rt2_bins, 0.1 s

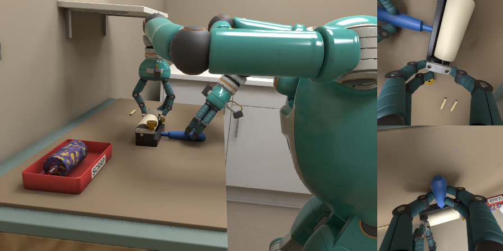R 397 93 35, 51 24 -82, -11 97 21, 18, tips 0 -19 145, 12 18 146, -12 14 144. L 527 42 75, 0 1 -100, 94 34 0, 35, tips 0 27 145, 12 -32 147, -12 -19 144. Base. Camera 254 934 309, 17 -94 -29, -98 -20 7

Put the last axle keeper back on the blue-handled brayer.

0 128 128 128 128 128 128 249 128 128 128 128 128 128 128 128 128 129 129 129 128 128 130 214 128 128 128 128 128 128 128 128 128 128 128 128
